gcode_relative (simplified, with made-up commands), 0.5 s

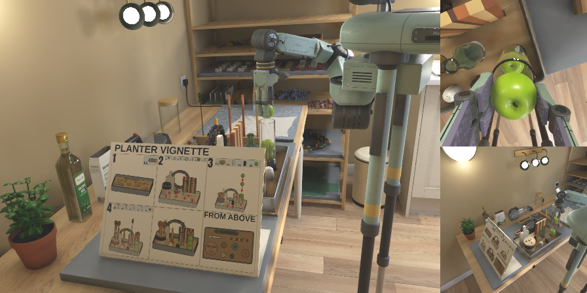R 523 9 245, 0 0 -100, 0 -100 0, 45. Base. Camera -116 1152 625, 56 -74 -37, -81 -58 -7

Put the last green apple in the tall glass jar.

G91 G1 X0.1 Y1.8 Z-21.8 A0.0 B0.0 C0.0 S35.2
